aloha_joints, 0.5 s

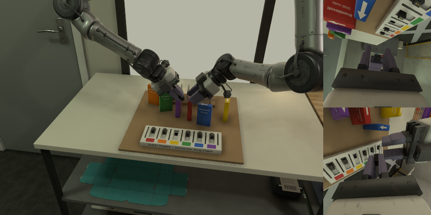R joints 44 34 -121 110 57 -26 -132, 129 -54 182, -38 55 -74, -42 61 67, 11. L joints 24 23 -124 108 -37 -62 -97, 92 -13 165, 40 -57 -72, 81 59 -2, 32. Torso joints 650. Base. Camera 888 405 692, -69 -49 -54, -57 82 -1
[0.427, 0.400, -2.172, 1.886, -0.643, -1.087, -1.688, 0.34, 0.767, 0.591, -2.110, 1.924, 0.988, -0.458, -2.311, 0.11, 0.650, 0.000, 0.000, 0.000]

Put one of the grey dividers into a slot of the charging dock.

[0.163, 0.358, -2.024, 1.883, -0.445, -1.262, -1.487, 0.18, 0.637, 0.444, -1.967, 1.853, 0.558, -1.018, -1.867, 0.00, 0.650, 0.000, 0.000, 0.000]
